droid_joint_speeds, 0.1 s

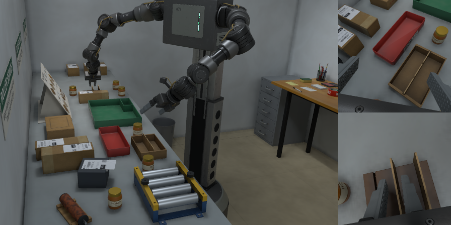R joints 51 71 -116 67 -48 -18 41, 190 -772 879, -31 -47 -83, -83 55 0, 22. L joints 82 36 -121 71 -13 34 -138, 631 193 1043, 12 -74 -66, -96 9 -27, 110. Torso joints 945. Base. Camera 1691 1119 1570, -74 -58 -35, -63 78 4

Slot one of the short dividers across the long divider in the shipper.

[-0.28, -0.19, -0.02, -0.43, 0.26, 0.25, -0.06, 0.80, 0.00, 0.00, 0.00, 0.01, 0.00, -0.01, 0.00, 0.00, 0.000, 0.000, 0.000, 0.00]
